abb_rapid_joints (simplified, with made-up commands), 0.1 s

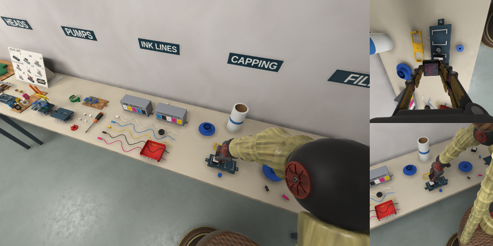R joints -30 0 44 107 0 7 -73, 492 266 136, 33 19 -93, -91 -18 -36, 47. Torso joints 249. Base. Camera 39 234 934, 53 32 -78, 52 -86 0
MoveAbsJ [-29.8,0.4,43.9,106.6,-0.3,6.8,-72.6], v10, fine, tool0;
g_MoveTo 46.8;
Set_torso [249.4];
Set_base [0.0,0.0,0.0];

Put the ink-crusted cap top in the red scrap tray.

MoveAbsJ [-32.3,-7.3,55.1,102.4,9.4,2.1,-79.9], v500, fine, tool0;
g_MoveTo 41.1;
